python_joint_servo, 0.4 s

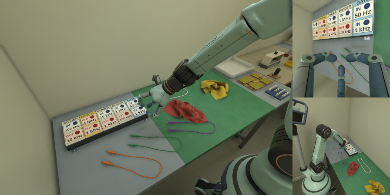R joints 7 8 128 76 22 75, 473 27 185, 51 29 -81, -71 -39 -58, 26, tips 0 -21 133, 18 11 133, -18 11 133. Torso joints 273. Base. Camera 200 415 671, 43 -62 -66, -82 -58 1
arm.servo_j([0.128, 0.145, 2.234, 1.328, 0.383, 1.304])
arm.gripper.move(0.026)
arm.move_thumb(0.000, -0.021, 0.133)
arm.move_index(0.018, 0.011, 0.133)
arm.move_middle(-0.018, 0.011, 0.133)
torso.move(0.273)
base.move(0.000, 0.000, 0.000)

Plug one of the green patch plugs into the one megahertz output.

arm.servo_j([0.132, 0.144, 2.235, 1.330, 0.387, 1.300])
arm.move_index(0.018, 0.010, 0.133)
arm.move_middle(-0.018, 0.010, 0.133)
base.move(0.015, 0.029, 0.000)
